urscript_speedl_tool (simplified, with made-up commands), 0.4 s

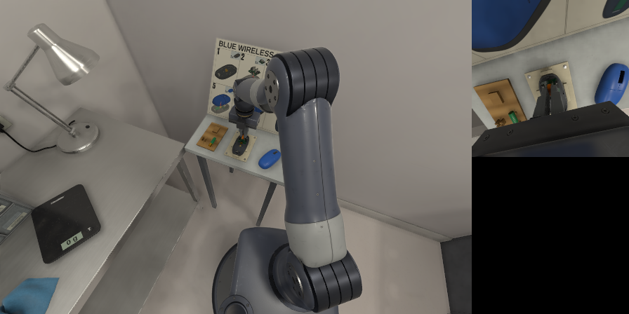R 33 635 526, 1 100 0, 93 -1 -37, 6. Base. Camera 1533, 0 84 54, 100 0 0

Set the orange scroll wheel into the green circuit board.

speedl(in_tool([0.000, 0.001, 0.018, 0.00, 0.00, 0.00]), a=5)
rq_move(255)
set_base([0.000, 0.000, 0.000])
